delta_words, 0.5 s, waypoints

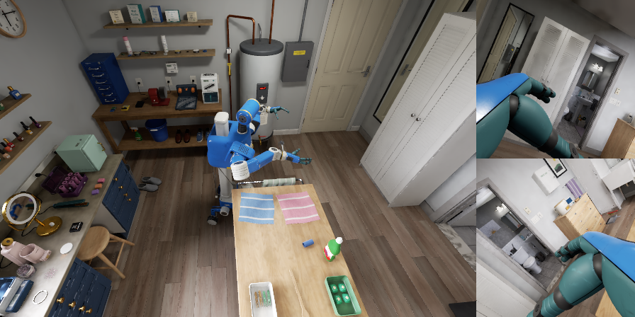R 445 982 1037, 84 15 51, 51 6 -86, 96, tips 15 -9 124, 21 103 125, 4 105 125. L 405 1056 1660, 52 24 -82, -84 32 -44, 96, tips 15 12 123, 21 -106 124, 4 -106 125. Base. Camera 1280, -1 70 72, 100 1 0

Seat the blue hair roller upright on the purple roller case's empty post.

R left 5 down 44 near 135 tipnear 5 cw 2 tipleft 5 close 9t500508501i500495501m500495500 L left 1 up 1 near 2 tipaway 0
